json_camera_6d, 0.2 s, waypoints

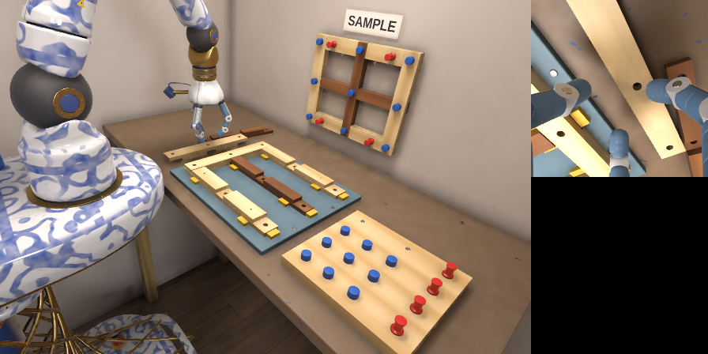R -159 -122 892, -5 84 53, 32 -49 81, 51, tips 0 -35 147, 29 17 146, -29 16 147. Base. Camera 1276, 6 -86 -51
{"arm": {"position": [-0.159, -0.122, 0.892], "rotation": [-0.947, -0.209, 0.244, 0.317, -0.493, 0.810], "gripper": 0.051, "thumb": [0.000, -0.035, 0.147], "index": [0.029, 0.017, 0.146], "middle": [-0.029, 0.016, 0.147]}, "base": [0.000, 0.000, 0.000]}

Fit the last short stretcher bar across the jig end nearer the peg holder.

{"arm": {"position": [-0.186, -0.106, 0.888], "rotation": [-0.931, -0.232, 0.281, 0.359, -0.449, 0.818], "gripper": 0.058, "thumb": [0.000, -0.037, 0.146], "index": [0.032, 0.018, 0.146], "middle": [-0.032, 0.018, 0.146]}, "base": [0.000, 0.000, 0.000]}
